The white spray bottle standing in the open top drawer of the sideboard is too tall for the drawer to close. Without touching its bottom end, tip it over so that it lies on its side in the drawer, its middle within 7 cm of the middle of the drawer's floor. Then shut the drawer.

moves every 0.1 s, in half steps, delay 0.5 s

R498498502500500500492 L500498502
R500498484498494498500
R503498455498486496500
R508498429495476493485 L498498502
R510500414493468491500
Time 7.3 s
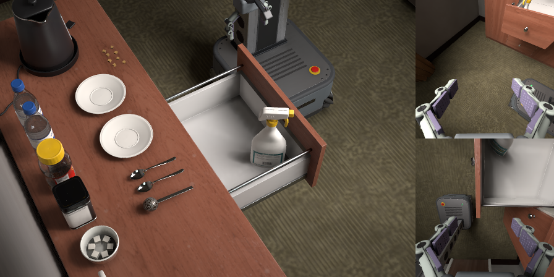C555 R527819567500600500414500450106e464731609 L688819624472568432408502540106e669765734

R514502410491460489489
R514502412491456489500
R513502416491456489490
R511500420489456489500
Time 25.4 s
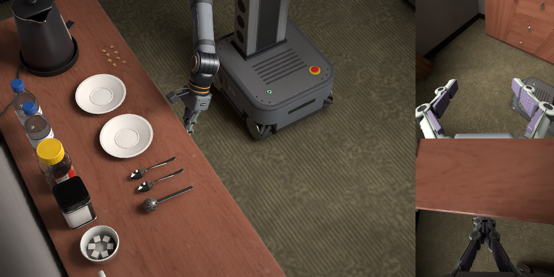C555 R480865506473586457444522580000e496784606 L688832624472568432408502540106e669778735

R563464541498500502540
R582454551498502500540
R580450547498502500540 L502498504
R567454539500502500540
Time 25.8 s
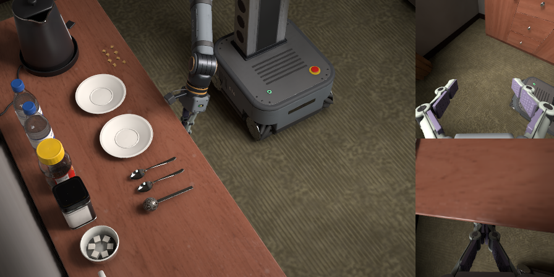C555 R479865505473586457444522580000e496784605 L688832624472568432408502540106e669778735

R541470524502500500540
R517486512502500500531
R503496506
L498498502
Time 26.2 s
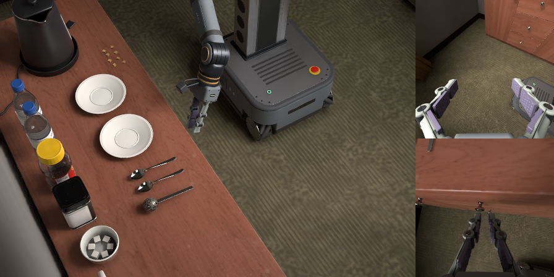C555 R489859512472585456444522580022e491786612 L688832624472568432408502540106e669778734

hold
hold
hold
R500498502
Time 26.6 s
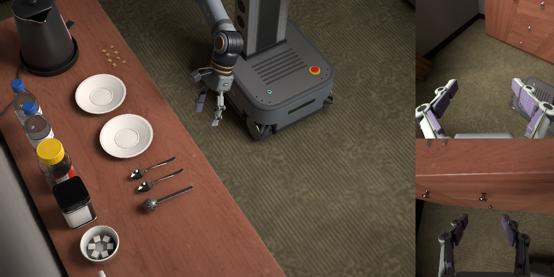C555 R496854516471585456444522580075e488787616 L688832624472568432408502540106e669778734

R502498502
hold
hold
hold
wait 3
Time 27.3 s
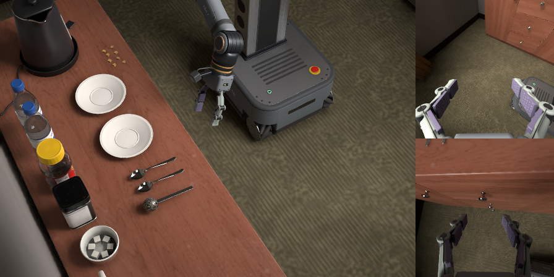C555 R496855516472585457444522580074e488787616 L688832624472568432408502540106e669778734

hold
hold
hold
hold
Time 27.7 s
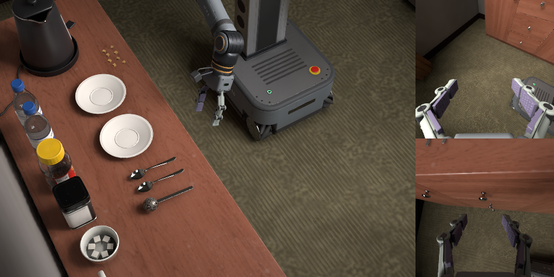C555 R497854516472585457444522580074e488787616 L688832624472568432408502540106e669778734

hold
hold
hold
hold
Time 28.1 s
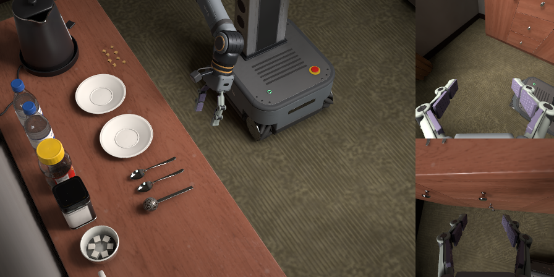C555 R497854516472585457444522580074e488787616 L688832624472568432408502540106e669778734

done
